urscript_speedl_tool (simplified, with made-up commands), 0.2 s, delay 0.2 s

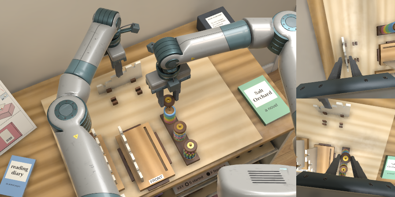R 12 1121 632, 0 100 0, 91 0 42, 42. L -169 1155 782, 0 100 0, 42 0 -91, 29. Base. Camera 1279, -4 87 49, 100 5 0

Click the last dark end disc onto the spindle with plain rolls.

right: speedl(in_tool([-0.003, 0.001, 0.068, 0.00, 0.00, 0.00]), a=5)
right: rq_move(200)
left: speedl(in_tool([-0.002, 0.001, 0.001, 0.00, 0.00, 0.00]), a=5)
left: rq_move(198)
set_base([0.000, 0.000, 0.00])
